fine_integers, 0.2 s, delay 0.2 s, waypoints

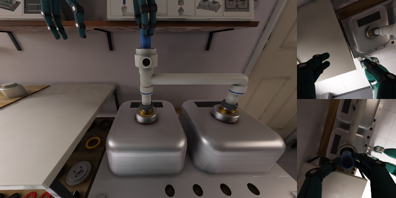R 568 10 298, 4 -17 -99, -94 -35 2, 24, tips 0 -21 145, 12 19 146, -12 21 146. L 557 237 292, 0 -1 -100, -39 -92 1, 83, tips 0 50 145, 12 -50 147, -12 -50 147. Base. Head 0 30. Camera 198 0 268, 87 0 -50, 0 -100 0
56839,981,29848,24854,-17189,1950,2448,0,-2131,14515,1152,1947,14609,-1152,2107,14628,55683,23700,29240,30721,-6257,52,8293,0,5045,14539,1151,-4961,14697,-1152,-4955,14704,0,0,0,2,5219

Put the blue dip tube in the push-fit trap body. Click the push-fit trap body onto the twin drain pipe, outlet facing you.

56797,1004,28197,24631,-17048,2264,1013,0,-531,13918,1151,699,14148,-1151,992,14309,55595,23760,29162,30723,-6257,51,8337,0,5112,14559,1152,-4998,14696,-1151,-5041,14688,1,-35,0,-43,5200
